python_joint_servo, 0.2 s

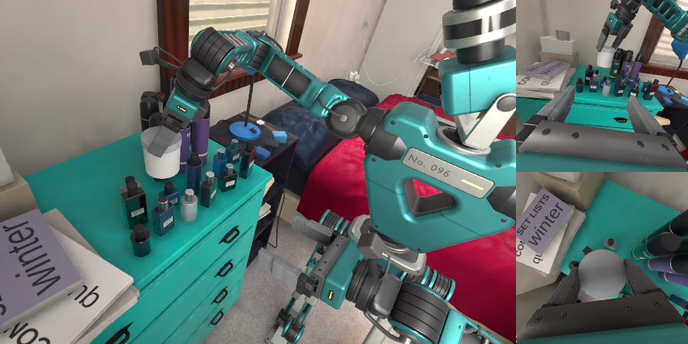R joints 23 103 -6 114 -97 93 71, 372 -502 1048, 28 -35 -89, -78 -62 0, 78. L joints 59 16 -65 102 94 -34 148, 392 -180 1011, -4 -99 -16, -100 4 -2, 94. Torso joints 135. Camera 705 -89 1385, -70 -37 -61, -57 81 17
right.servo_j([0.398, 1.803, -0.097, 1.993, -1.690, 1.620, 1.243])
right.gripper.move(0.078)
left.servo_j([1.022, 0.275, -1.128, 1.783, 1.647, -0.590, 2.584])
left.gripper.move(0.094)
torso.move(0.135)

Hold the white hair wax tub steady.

right.servo_j([0.240, 1.814, 0.064, 2.120, -1.649, 1.596, 1.321])
right.gripper.move(0.064)
left.servo_j([0.958, 0.205, -1.184, 1.756, 1.509, -0.462, 2.636])
